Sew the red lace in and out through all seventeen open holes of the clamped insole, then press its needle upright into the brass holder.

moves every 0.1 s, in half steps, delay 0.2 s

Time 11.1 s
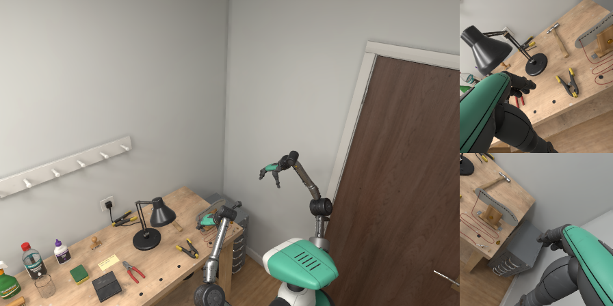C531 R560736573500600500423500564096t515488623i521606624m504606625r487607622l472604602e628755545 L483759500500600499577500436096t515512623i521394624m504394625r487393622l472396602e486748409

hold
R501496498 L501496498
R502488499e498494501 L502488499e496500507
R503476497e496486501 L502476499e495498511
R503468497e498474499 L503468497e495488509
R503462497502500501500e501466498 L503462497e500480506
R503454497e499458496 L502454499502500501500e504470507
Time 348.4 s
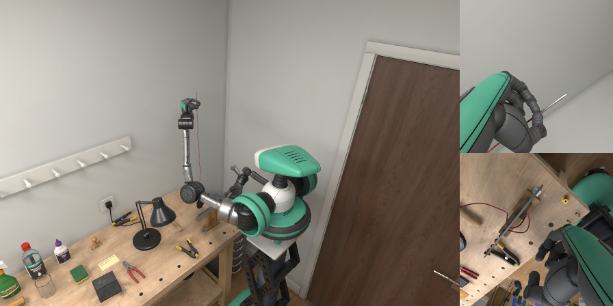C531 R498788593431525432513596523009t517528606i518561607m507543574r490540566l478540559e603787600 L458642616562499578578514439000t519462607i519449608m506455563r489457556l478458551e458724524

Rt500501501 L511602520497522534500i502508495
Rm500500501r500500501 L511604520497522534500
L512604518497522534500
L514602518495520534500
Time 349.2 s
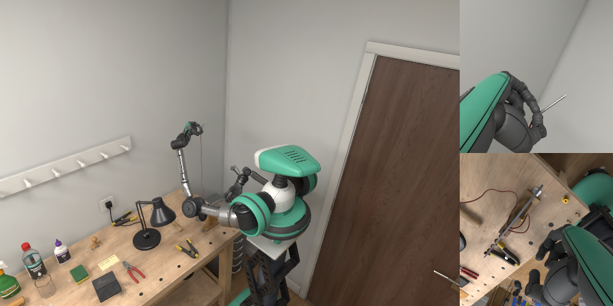C531 R498788593431525432513597523006t517532607i518563608m507543574r490540566l479539559e603787600 L463687622575535556543539418000t519462607i519449608m506455563r489457556l478458551e461743522

L504602486495520532500i502508495
L502602484495522532500
L502604486495522532500
L504604486495522532500t499492495
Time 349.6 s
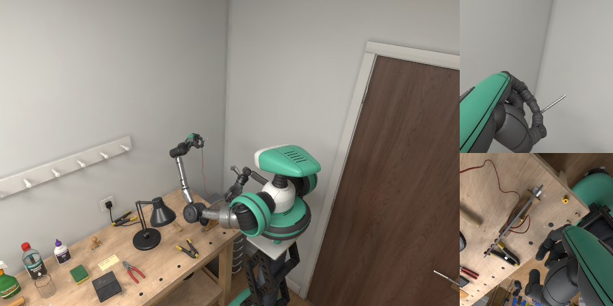C531 R498788593431525432513596523006t517532607i518563608m507543574r490540566l479539559e603787600 L465709620571554545521544413000t519462607i519449608m506455563r489457556l478458551e462749519

L504604485494524531500
L504604485495524532500
L504604485496524530500
L504604486496524530500
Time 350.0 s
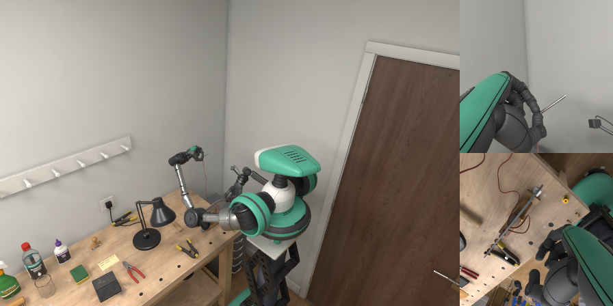C531 R498788593431525432513596523006t517532607i518563608m507543574r490540566l479539559e603787600 L465729617565569533499544410000t518462607i519449608m506455563r489457556l478458551e463753517

L505602489496526530500
R498502499 L508600494496526530500
R496508501501502498500 L513596499498526531500
R491518504503506497500 L515594506498526529500
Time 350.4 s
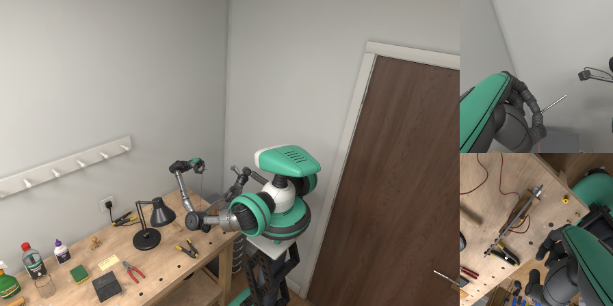C531 R498788593431525432513596523006t517532607i518563608m507543574r490540566l479539559e603787600 L466754613551584519471538412000t518462607i519449608m506455563r489457556l478458551e465757515

R486528505503508495500 L515590512498526529500
R482538505505510495500 L519590515498526531500
R479546507506512493500 L519588515498526531500t499490494i502509494e509498519
R478548506506514493500 L519590515498524531500t499488493i502511492
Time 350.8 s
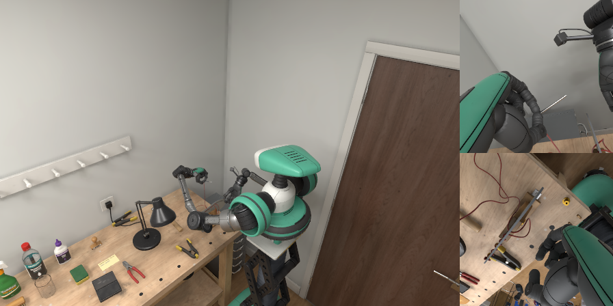C531 R497791594429528435516596523006t517532607i518563608m507543574r490540566l479539559e602787599 L468772614538592511451530418000t518462607i519449608m506455563r489457556l478458551e467759518

R476546506506514493500 L517588513500522529500t500487492i503512491
R477538510506512493500 L516582510500520525500t500485490i503514490
R478528513505508495500 L515574506499516520500t500486491i503513491
R482516514503506497500 L512560503500510515500t499488493i502511492
